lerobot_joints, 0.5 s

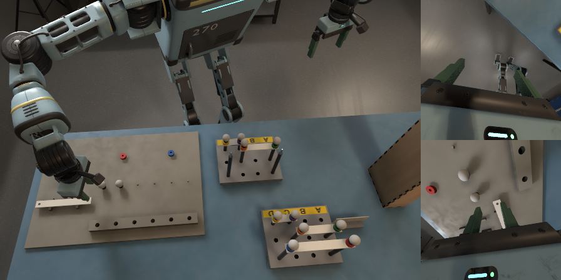R joints 93 86 -81 89 89 -77 -58, 410 -591 85, -2 1 -100, 88 -47 -2, 42. L joints 115 74 -76 140 -81 98 -114, 332 300 229, 0 0 -100, 0 -100 0, 110. Torso joints 411. Base. Camera 881 -406 923, -47 23 -85, 44 90 0
{"right_j1.pos": 93.1, "right_j2.pos": 85.6, "right_j3.pos": -80.7, "right_j4.pos": 89.2, "right_j5.pos": 88.8, "right_j6.pos": -77.5, "right_j7.pos": -58.1, "right_grip.pos": 38, "left_j1.pos": 114.9, "left_j2.pos": 74.4, "left_j3.pos": -76.4, "left_j4.pos": 139.5, "left_j5.pos": -80.7, "left_j6.pos": 98.2, "left_j7.pos": -114.1, "left_grip.pos": 100, "t1.pos": 411.2, "forward.pos": 0.0, "left.pos": 0.0, "turn_left.pos": 0.0}

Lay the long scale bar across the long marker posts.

{"right_j1.pos": 88.3, "right_j2.pos": 85.4, "right_j3.pos": -81.2, "right_j4.pos": 73.6, "right_j5.pos": 93.5, "right_j6.pos": -72.6, "right_j7.pos": -81.6, "right_grip.pos": 38, "left_j1.pos": 114.9, "left_j2.pos": 74.4, "left_j3.pos": -76.4, "left_j4.pos": 139.5, "left_j5.pos": -80.7, "left_j6.pos": 98.2, "left_j7.pos": -114.1, "left_grip.pos": 100, "t1.pos": 411.2, "forward.pos": 0.0, "left.pos": 0.2, "turn_left.pos": 0.0}
